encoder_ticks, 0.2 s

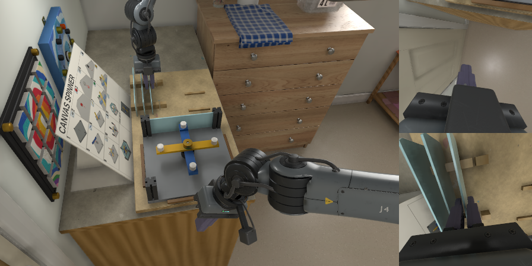R joints 53 49 -111 75 -37 -12 26, 372 -382 879, 1 0 -100, -100 0 -1, 12. L joints -26 40 -26 115 -7 -56 -38, 294 250 966, 37 -1 -93, -93 0 -37, 0. Torso joints 786. Base. Camera 373 506 1572, -16 -65 -74, -98 19 4
2653,2601,787,2900,1631,1913,2339,12,1755,2505,1747,3359,1973,1411,1621,0,786,0,0,2048

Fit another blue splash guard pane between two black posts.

2653,2601,787,2900,1631,1913,2339,0,1755,2505,1747,3359,1973,1411,1621,0,786,0,0,2048
